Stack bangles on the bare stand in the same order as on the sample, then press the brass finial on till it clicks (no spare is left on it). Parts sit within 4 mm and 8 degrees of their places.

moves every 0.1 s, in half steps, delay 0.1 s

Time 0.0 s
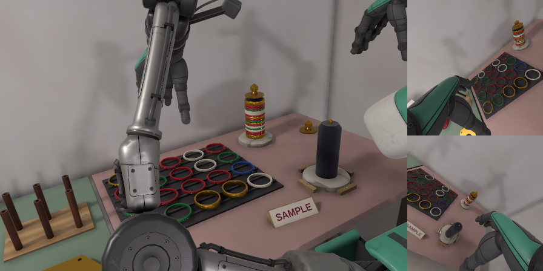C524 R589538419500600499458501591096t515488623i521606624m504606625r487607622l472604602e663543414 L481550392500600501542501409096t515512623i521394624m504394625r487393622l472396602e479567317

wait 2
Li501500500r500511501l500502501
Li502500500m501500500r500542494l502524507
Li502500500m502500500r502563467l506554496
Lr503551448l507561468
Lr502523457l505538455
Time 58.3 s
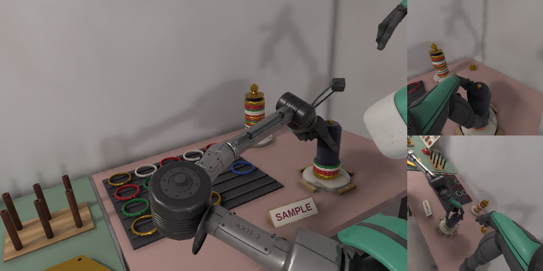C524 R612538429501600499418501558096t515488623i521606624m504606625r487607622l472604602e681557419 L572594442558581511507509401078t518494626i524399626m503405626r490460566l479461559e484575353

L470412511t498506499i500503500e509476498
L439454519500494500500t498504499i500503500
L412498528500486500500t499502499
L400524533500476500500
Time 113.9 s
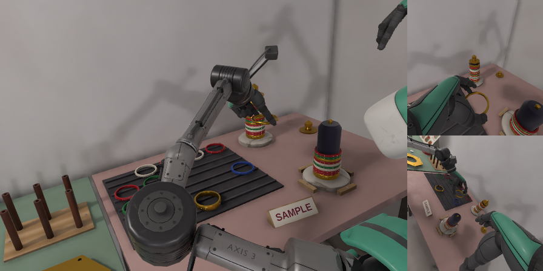C524 R612538429501600499418501558096t515488623i521606624m504606625r487607622l472604602e681557419 L538577445555582518519508402065t518486626i524403626m503409626r490460566l479461559e480573343

L609492488500516500500e523480539
L611496489500514500500e526480542
L606496489501512498500e527478538
L589500491e527478532
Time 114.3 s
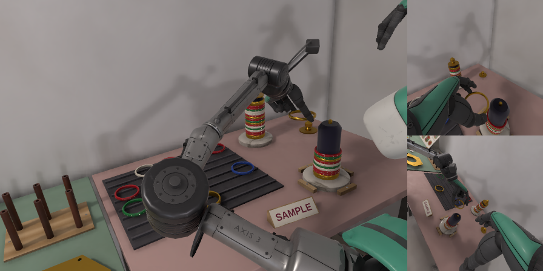C524 R612538429501600499418501558096t515488623i521606624m504606625r487607622l472604602e681557419 L562576442556582512508508401065t518486626i524403626m503409626r490460566l479461559e486568351

L566500493e522482525
L536500495500500500500e513490514
Le505494503
hold
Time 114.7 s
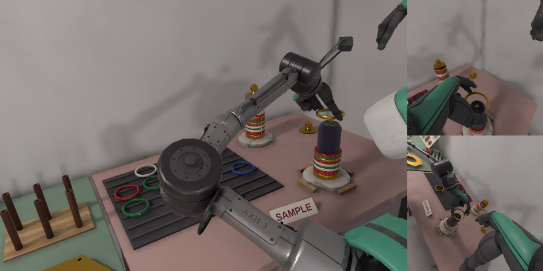C524 R612538429501600499418501558096t515488623i521606624m504606625r487607622l472604602e681557419 L574576441557582510506508401065t518486626i524403626m503409626r490460566l479461559e489566355

hold
hold
hold
L500514500
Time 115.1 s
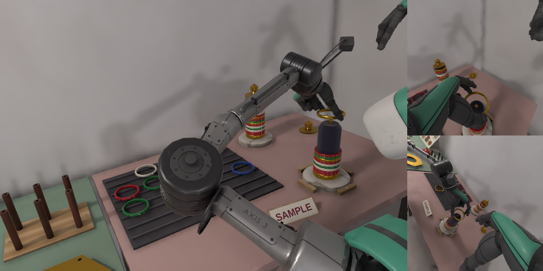C524 R612538429501600499418501558096t515488623i521606624m504606625r487607622l472604602e680558419 L574576441557582510506508401065t518486626i524403626m503409626r490460566l479461559e489566354

L499530502
L499540502
L500542500
L501552498
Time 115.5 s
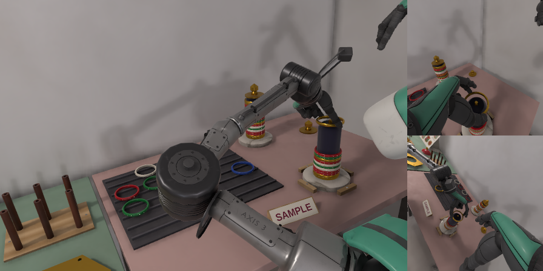C524 R612538429501600499418501558096t515488623i521606624m504606625r487607622l472604602e680558419 L574584441557582510506508401065t518486626i524403626m503409626r490460566l479461559e487569354

L501562498e489518495
L501564498e489518495
L501558498e490518497
L501544498e494514500
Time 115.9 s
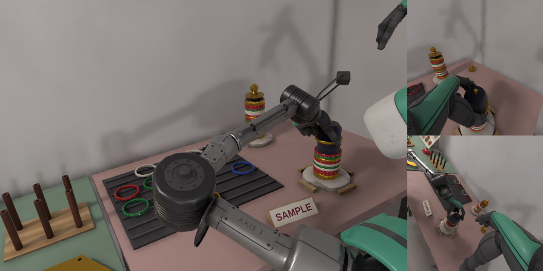C524 R612538429501600499418501558096t515488623i521606624m504606625r487607622l472604602e681557419 L574595441557582511506509401065t518486626i524403626m503409626r490460566l479461559e486572354

L500528500
hold
hold
L501498498
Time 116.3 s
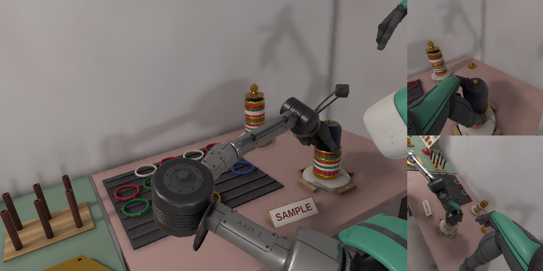C524 R612538429501600499418501558096t515488623i521606624m504606625r487607622l472604602e681558419 L574600441557582510506508401065t518486626i524403626m503409626r490460566l479461559e485574354

hold
L500500500t499495500m500505500
Lt500498500m500502500
L500498500t500501500m500499500
L498490499t500501500i500498500
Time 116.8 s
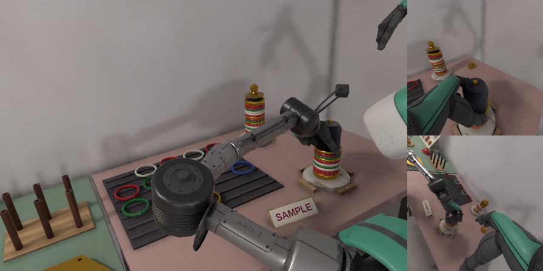C524 R612538429501600499418501558096t515488623i521606624m504606625r487607622l472604602e681558419 L574600441557582510506508401066t518487626i524403626m503409626r490460566l479461559e485574354

L494480498t500502500i500497500m500498500
L492458500t500502500i500497500m500497500
L492436500t500505500i500499500m500496500
L491414502t498510500i500501500m502496500e508470494
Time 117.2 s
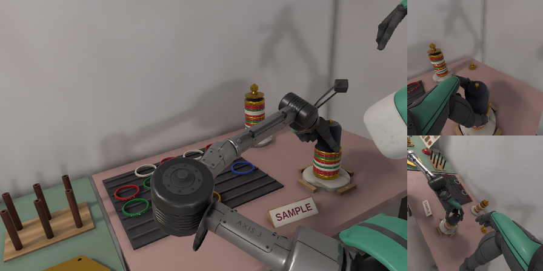C524 R612538429501600499418501558096t515488623i521606624m504606625r487607622l472604602e681558419 L572594441557582511506508401072t518489626i524399626m503406626r490460566l479461559e485572353

L482410504t497511499i500503500m503497500
L453438514500498500500t497509499i500503500
L420478526500494500500t498506499
L400506533500490500500t499503499
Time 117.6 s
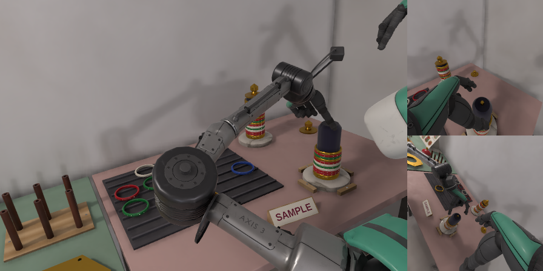C524 R612538429501600499418501558096t515488623i521606624m504606625r487607622l472604602e681558419 L565580443556582511508508401083t516501626i524403626m505403626r490460566l479461559e485570351

L398518532500484500500t500502499m501500499e479520471
L403524530500480500500t500501499e481518472
L405526528502478501500e484516475
L405530530500476500500e485516477
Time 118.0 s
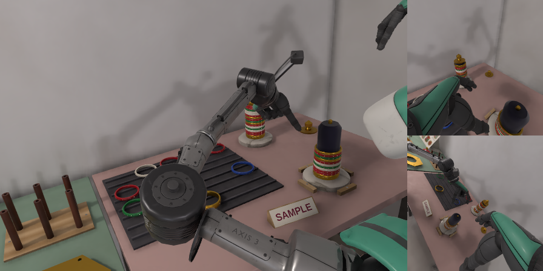C524 R612538429501600499418501558096t515488623i521606624m504606625r487607622l472604602e681557419 L546583449555582517517508402085t515503625i524403626m506403625r490460566l479461559e482573347

L403532530500474500500
L403532530499472502500
L405534528499472502500
L407532529500472500500
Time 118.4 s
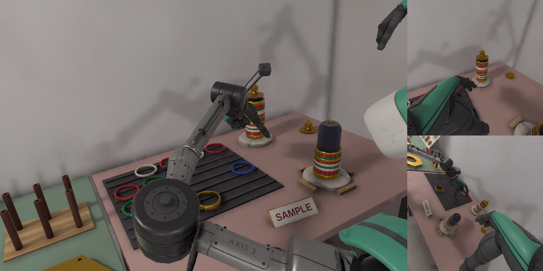C524 R612538429501600499418501558096t515488623i521606624m504606625r487607622l472604602e681557419 L525590456551582526535508407086t515503624i524403626m506403625r490460566l479461559e479577344

L407534531502472501500e497508497
L407534531501472502500e499502498
L405534528499472502500
L407534529500472500500
